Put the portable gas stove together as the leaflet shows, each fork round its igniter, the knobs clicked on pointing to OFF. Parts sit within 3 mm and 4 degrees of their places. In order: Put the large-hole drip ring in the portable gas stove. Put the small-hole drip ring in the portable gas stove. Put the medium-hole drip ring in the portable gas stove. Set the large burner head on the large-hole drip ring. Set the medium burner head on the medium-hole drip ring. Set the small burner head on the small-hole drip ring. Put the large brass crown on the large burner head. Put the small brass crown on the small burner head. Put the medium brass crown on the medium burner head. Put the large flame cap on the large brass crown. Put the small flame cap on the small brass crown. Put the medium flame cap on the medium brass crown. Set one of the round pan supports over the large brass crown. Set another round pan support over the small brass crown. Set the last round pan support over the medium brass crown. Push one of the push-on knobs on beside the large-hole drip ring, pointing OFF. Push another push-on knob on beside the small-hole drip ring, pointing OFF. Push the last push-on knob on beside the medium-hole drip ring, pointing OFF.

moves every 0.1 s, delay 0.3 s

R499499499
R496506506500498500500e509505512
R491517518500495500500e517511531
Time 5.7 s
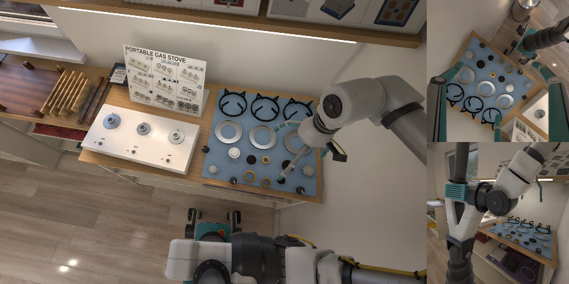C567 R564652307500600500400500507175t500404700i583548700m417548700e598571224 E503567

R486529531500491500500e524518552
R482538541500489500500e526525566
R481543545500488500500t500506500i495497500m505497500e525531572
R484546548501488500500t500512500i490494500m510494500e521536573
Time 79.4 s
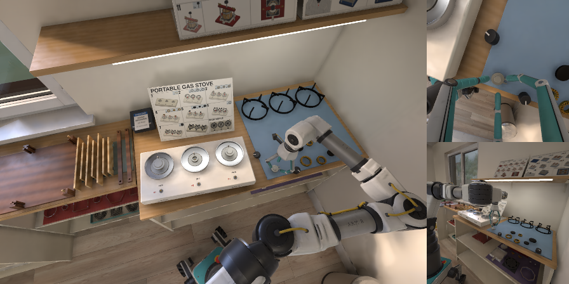C560 R577724347500600500600500510045t500471699i525514700m475515699e635650278 E461560

hold
hold
R500499499t500502500i497499500m502499500
R500499499t500507500i492496500m507496500
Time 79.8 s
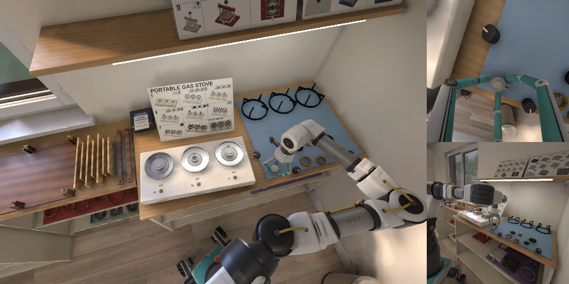C560 R576733347501600499600499510045t500471699i525514700m475515699e634651280 E461560

Rt500500501i498499500m501499500
Rt500505499i493496498m507496498
Rt500510497i486492495m514492495
Rt500517495i479488493m521488493
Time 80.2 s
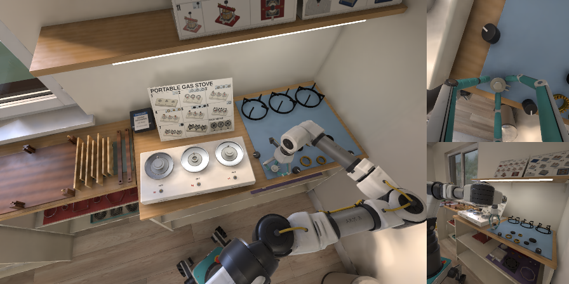C560 R576733347501600499600499510039t500474699i522513700m477513699e634651280 E461560

hold
Rt500514496i481489493
hold
hold
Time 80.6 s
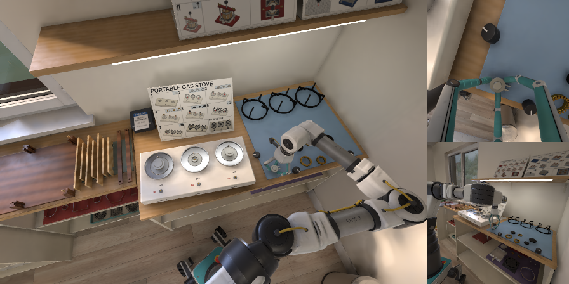C560 R577733347501600499600499510032t500477698i519511699m480511698e634651280 E461560

R499488499500498500500
R497477500500495500500
R490468503500490500500
R481465506500484500500e496501519
R469468511500480500500e492503533
R459472515500478500500e487503545
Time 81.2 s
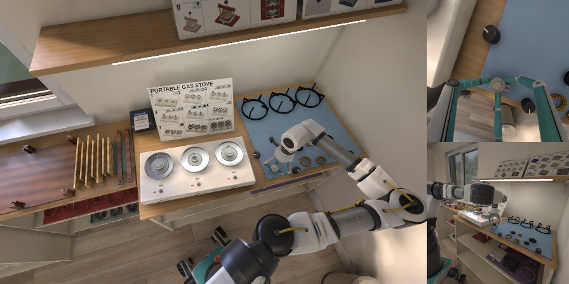C560 R576731347501600500599499512032t500477698i519511699m481511698e634650280 E461560

R453475517500478500500e483503552
R451476518500478500500e480505554
R450476515500478501500
R450477512500478500500
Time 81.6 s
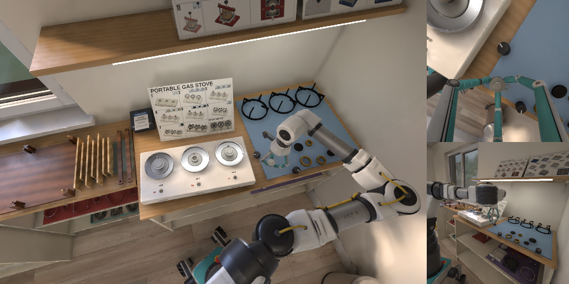C560 R568720351501600500595499532032t500477698i519511699m481511698e632650290 E461560

R448479507500478500500
R447481503500478500500
R446485499500478501500
R445488497500478501500
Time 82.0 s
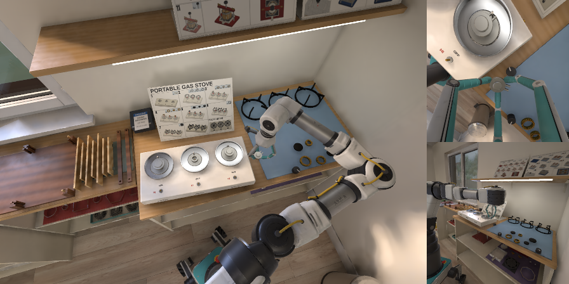C560 R551713357500600500583500556032t500477698i519511699m481511698e624652309 E461560

R444491497500478501500
R444493497500478500500
R444494497500478500500
R444495497500478500500
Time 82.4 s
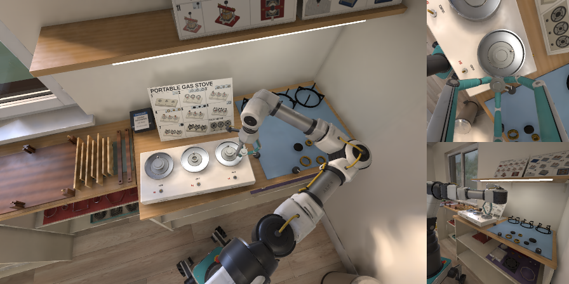C560 R533707358500600499566500575032t500477698i519511699m481511698e613652325 E461560

R443495497500478501500
R443496497500478501500
R443496496501478501500
R444496496501478500500
